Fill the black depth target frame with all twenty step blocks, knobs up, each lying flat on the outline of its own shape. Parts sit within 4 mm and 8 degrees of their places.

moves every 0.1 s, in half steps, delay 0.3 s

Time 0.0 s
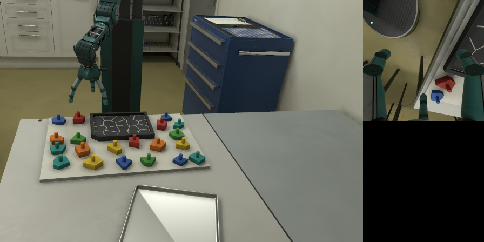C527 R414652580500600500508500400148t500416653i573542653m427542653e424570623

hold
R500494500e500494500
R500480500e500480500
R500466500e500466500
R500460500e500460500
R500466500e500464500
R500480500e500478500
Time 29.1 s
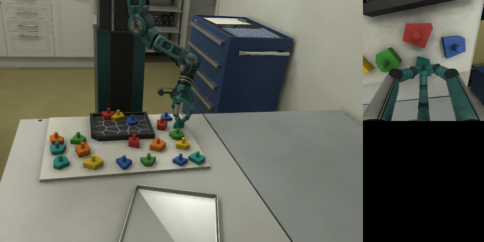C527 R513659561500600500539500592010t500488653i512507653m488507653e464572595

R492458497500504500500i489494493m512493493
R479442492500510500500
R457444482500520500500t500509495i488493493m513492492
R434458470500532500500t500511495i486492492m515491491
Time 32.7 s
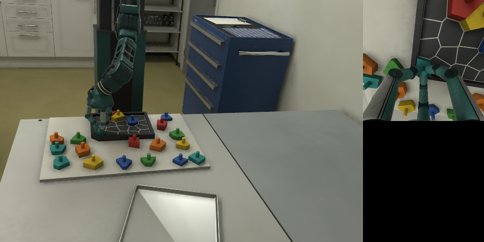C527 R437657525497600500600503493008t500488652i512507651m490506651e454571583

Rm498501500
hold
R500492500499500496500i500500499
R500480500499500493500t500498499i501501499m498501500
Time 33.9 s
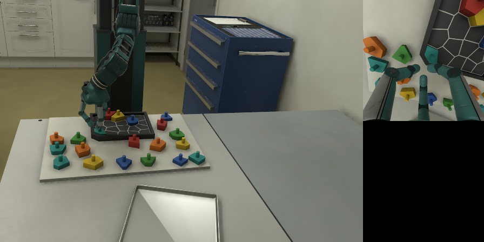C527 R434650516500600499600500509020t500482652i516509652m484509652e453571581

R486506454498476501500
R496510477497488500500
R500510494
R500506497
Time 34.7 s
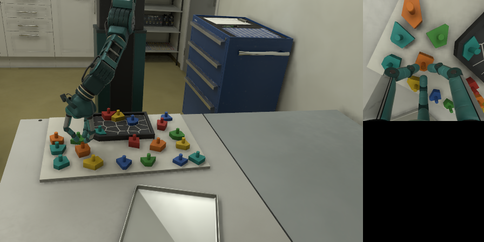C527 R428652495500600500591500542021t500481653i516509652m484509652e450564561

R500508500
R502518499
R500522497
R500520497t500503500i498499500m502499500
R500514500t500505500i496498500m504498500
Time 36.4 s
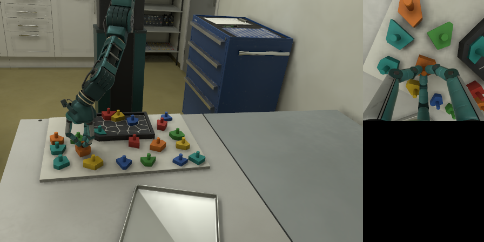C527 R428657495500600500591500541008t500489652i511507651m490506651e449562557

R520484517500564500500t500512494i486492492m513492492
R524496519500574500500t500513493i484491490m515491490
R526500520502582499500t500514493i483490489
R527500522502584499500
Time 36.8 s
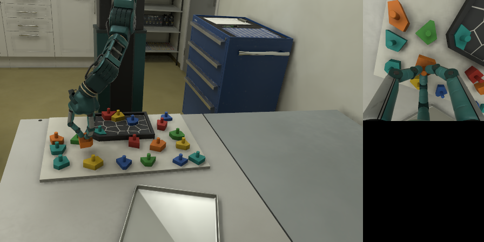C527 R431649498500600499599500514008t500489652i511507651m490506651e451564561

R527500524503584500500
R527500524503582500500
R530498525502582499500
R531498526500584497500
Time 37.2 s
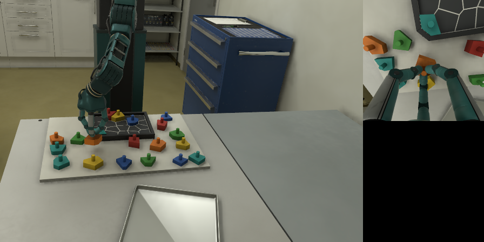C527 R437649502500600499589500454007t500489652i511506651m490506651e453560554

R529498527502584499500
R532500530502584499500
R535500531500582497500
R536500532499582498500
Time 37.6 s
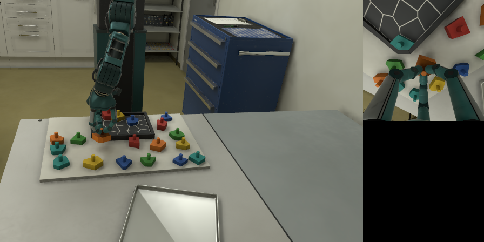C527 R443649508500600499545500411007t500489652i511506651m490506651e453556549

R537500534500584500500
R542500535502584499500
R544502538499582498500
R548502543499582498500
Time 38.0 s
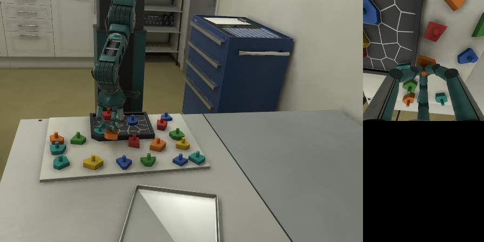C527 R451649515499600500483499401007t500489652i511506651m490506651e451561555

R555500548499584498500
R564500555499582498500
R570502561499578498500
R564502555499560498500
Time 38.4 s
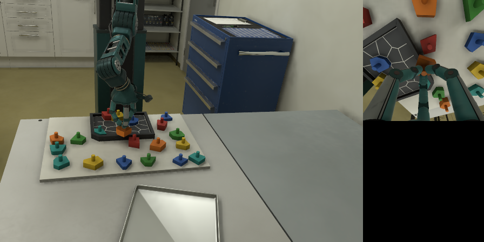C527 R461649523499600500429500430007t500489652i511506651m490506651e452568570

R554502546499540498500
R535506528499522498500
R516510512499508498500t500511494i486491492m512493493
R504508502t500510495i488492493m510494494
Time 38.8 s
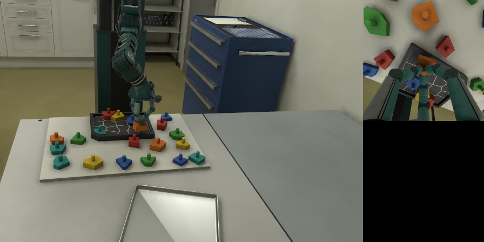C527 R475649536500600500404500474007t500489652i511506651m490506651e454572592

R500504500t500509495i489493493m509495495
Ri489493493
Ri488493493
hold
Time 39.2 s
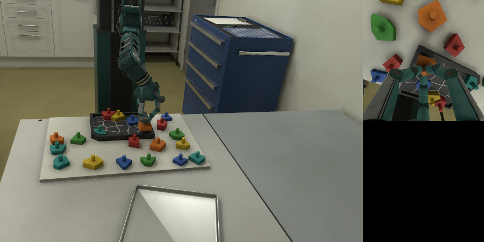C527 R479651538500600500402500480008t500489652i511507651m490506651e453573597

hold
R500504500500508500500
R501506502499516498500
R501506502499516498500
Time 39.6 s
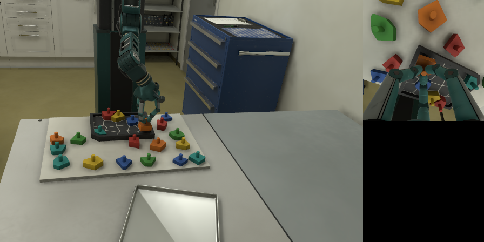C527 R479651538500600500402500480008t500489652i511506651m490506651e453573597

R501508502499512498500
R501510502
R500512500
R502514499
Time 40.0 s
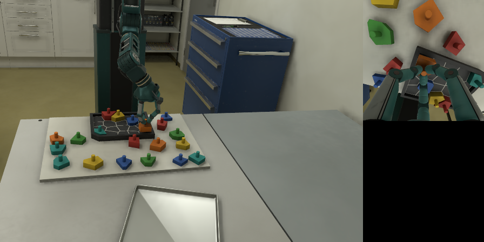C527 R479652538501600499401501490008t500489652i511506651m490506651e453573599

R503516497t500507496i491494495m507496496
R502512499t500502499i497498499m503499499
R500506500t500499500i501500500m499500500
Rt500498500i501501500
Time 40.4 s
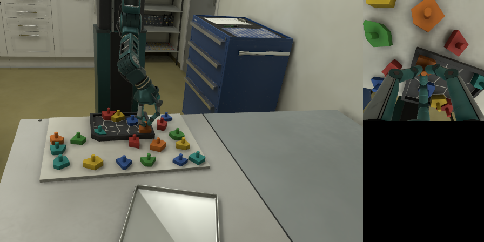C527 R479655539501600499400501491008t500489652i511506651m490506651e453573598

Rt500498500i502501500m498501500
Rt500498500i502501500m498501500
Rt500498500
hold
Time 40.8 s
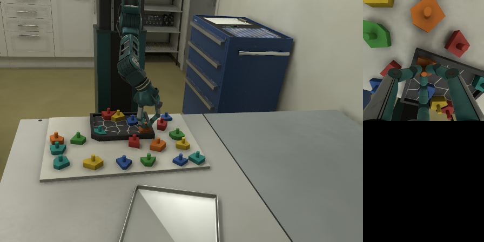C527 R479656538501600499400501491011t500487652i513508652m488507652e453573597

R501492502501500502500t500498500m499501500
R503482500t500496500i502501500m497502500
R507468496501498502500m497502501
R516460491t500498501i502501501
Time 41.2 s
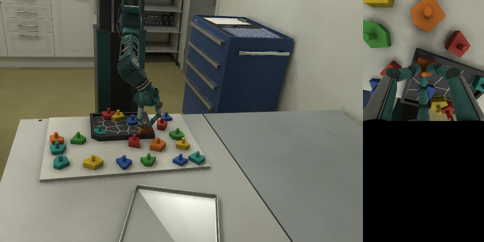C527 R479656538501600499400501491015t500485652i515508652m487508652e453573597

R538470483500494500500t500499501
R560486471500488500500
R581496461500486500500
R595500454500484500500
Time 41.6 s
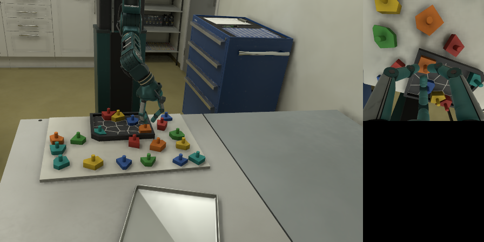C527 R482649537500600500401500490021t500481652i516509652m484509652e453573598

R600500453500482500500
R595500454500482500500
R579502463500486497500
R560506471500490497500
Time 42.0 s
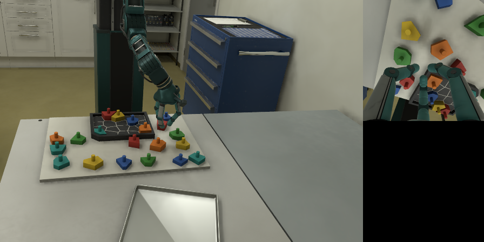C527 R501648528499600500402499478022t500481653i517510653m484509652e458571585

R535514483499494498500
R516518491499496498500
R504516499
R500510500
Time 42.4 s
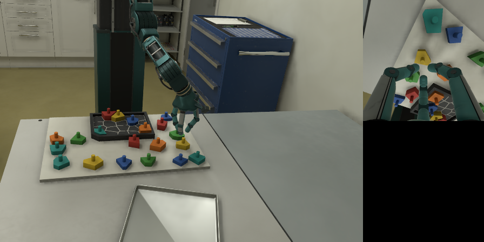C527 R515649521499600500405499470022t500481653i517510653m484509652e469566569

hold
hold
hold
hold
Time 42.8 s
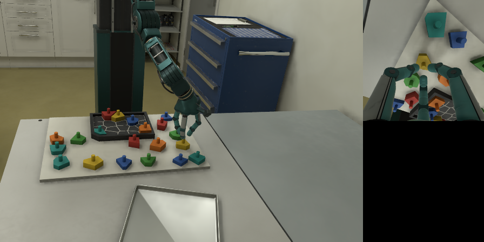C527 R518653520500600499405500468022t500481653i517510653m484509652e472564566

R500508500
R500518500
R502522499
R500520500t500503500i497498500m502499500
R500514500t500506500i495497500m504498500
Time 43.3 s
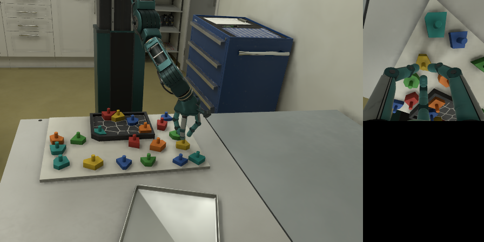C527 R518654520500600499405500468022t500481653i517510653m484509652e472563565

R498510501m504497500
Rt500506500i495497500m505497500
Rt500502499i498499499m502499499
Rt500505497i493496496m506497496
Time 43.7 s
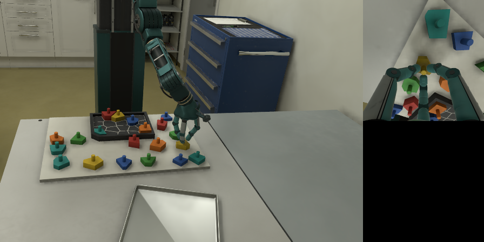C527 R518658520500600499405500468015t500485653i514508653m486508653e474561561

Rt500508495i489494493m510494494
Rt500510495i487492492m511493493
R500498500
R500490500
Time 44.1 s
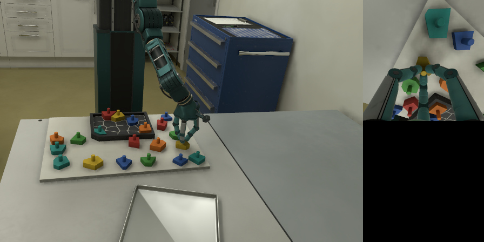C527 R517658520500600499405500468009t500487652i512507652m489506652e475561561

R497478503499494498500
R487456506496480495500
R475438511492466494500t500510495i487492492m511493494
R460434519486448493500t500512494i485491490m513492492
